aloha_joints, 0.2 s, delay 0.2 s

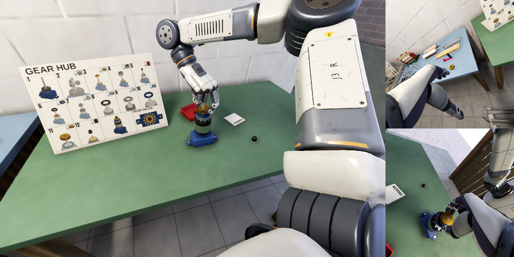R joints 136 40 -138 88 134 -115 -164, 454 -333 1011, 0 0 -100, -97 -26 0, 32, tips 16 23 124, 24 69 126, 7 70 125, -10 43 56, -22 42 50. L joints -53 82 99 110 93 -98 13, 375 499 1090, 0 0 -100, -100 0 0, 96, tips 15 12 123, 21 -106 124, 4 -106 125, -13 -107 122, -28 -104 102. Torso joints 572. Base. Head -36 41. Camera 119 -49 1293, 62 -44 -65, -58 -81 0
[-0.926, 1.438, 1.720, 1.921, 1.623, -1.709, 0.221, 1.00, 0.015, 0.012, 0.123, 0.021, -0.106, 0.124, 0.004, -0.106, 0.125, -0.013, -0.107, 0.122, -0.028, -0.104, 0.102, 2.372, 0.699, -2.411, 1.532, 2.341, -2.005, -2.863, 0.33, 0.016, 0.023, 0.124, 0.024, 0.069, 0.126, 0.007, 0.070, 0.125, -0.010, 0.043, 0.056, -0.022, 0.042, 0.050, 0.572, 0.000, 0.000, 0.000, -0.620, 0.711]

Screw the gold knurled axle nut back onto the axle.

[-0.926, 1.440, 1.721, 1.921, 1.623, -1.710, 0.222, 1.00, 0.015, 0.012, 0.123, 0.021, -0.106, 0.124, 0.004, -0.106, 0.125, -0.013, -0.107, 0.122, -0.028, -0.104, 0.102, 2.330, 0.743, -2.370, 1.494, 2.399, -2.002, -2.678, 0.17, 0.016, 0.037, 0.121, 0.023, 0.062, 0.123, 0.006, 0.062, 0.123, -0.010, 0.043, 0.056, -0.021, 0.041, 0.051, 0.572, 0.000, 0.000, 0.000, -0.620, 0.711]
